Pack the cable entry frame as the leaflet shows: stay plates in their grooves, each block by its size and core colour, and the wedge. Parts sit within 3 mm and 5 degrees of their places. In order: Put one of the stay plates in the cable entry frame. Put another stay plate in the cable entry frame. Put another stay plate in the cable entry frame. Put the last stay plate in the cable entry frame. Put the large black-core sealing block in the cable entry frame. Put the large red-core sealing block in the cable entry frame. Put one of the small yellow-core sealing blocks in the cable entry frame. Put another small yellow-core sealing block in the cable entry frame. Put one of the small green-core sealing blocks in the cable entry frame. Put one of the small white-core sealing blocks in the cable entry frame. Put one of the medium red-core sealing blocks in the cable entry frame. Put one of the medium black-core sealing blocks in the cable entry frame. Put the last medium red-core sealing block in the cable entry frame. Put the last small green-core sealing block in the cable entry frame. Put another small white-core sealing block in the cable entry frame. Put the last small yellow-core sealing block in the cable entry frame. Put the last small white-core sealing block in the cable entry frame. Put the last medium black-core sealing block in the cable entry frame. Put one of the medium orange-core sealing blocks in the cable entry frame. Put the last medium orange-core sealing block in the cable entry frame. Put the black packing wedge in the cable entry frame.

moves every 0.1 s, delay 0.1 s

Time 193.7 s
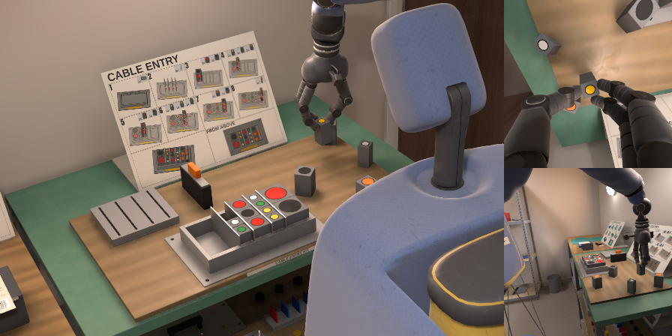C532 R526737693494600504403495476018t500480676i515524678m485517676e625625639

R469488459501500498500i500492498e478488498
R469495457501500498500t500503499i500493498m500502500e477493499
R468498457501500498500t500502499i500494498e474496500
R468498457501500498500e472496500
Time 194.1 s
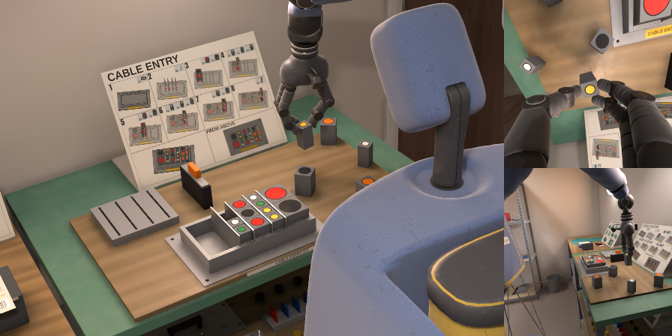C532 R513733675497600506403499476020t500479676i515524678m485518676e615620637

R468498456500500498500t500502499i500493498e470495500
R468499456500501498500t500504499i500492498m500499500e468496499
R468499457501501498500t500506499e467496498
R468499457501500498500t500506498i500492498m500498500e463487492
